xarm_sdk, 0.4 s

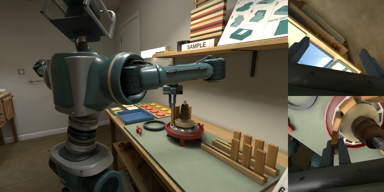R 452 -198 220, 0 0 -100, 48 -88 0, 11. L 302 359 353, 0 0 -100, 0 100 0, 110. Base. Camera -351 -561 461, 80 56 -20, 57 -82 -2
right.set_servo_cartesian([452.1, -197.6, 220.4, -179.9, 0.0, 28.8])
right.set_gripper_position(85)
left.set_servo_cartesian([302.0, 358.7, 353.3, -179.9, 0.0, -179.9])
left.set_gripper_position(850)
base.move(0.0, 0.0, 0.0)

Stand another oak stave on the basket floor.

right.set_servo_cartesian([451.9, -198.8, 214.1, -179.9, 0.1, 28.9])
right.set_gripper_position(0)
left.set_servo_cartesian([301.8, 358.7, 353.3, -179.9, 0.0, -179.9])
base.move(0.0, 0.1, 0.0)
